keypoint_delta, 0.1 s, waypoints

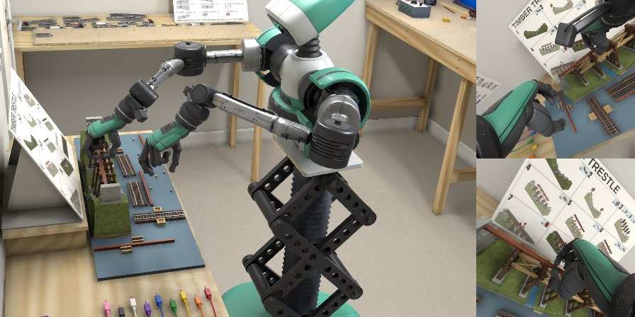R -331 836 1577, -10 99 -7, -96 -12 -27, 1, tips 18 35 106, 19 56 109, 7 45 63, -10 43 56, -22 42 51. L -148 778 1443, 0 100 1, 96 0 29, 38, tips 15 -20 124, 24 -73 125, 6 -73 125, -10 -40 66, -21 -39 59. Base. Camera 981, 3 46 89, 100 -6 0

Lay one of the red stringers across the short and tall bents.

R502500501501500500491498497t500496500i500505500m500500502r500499502l501499501 L500499501496500498505500500t500500500i500500500r500500500l501500500 B500501500
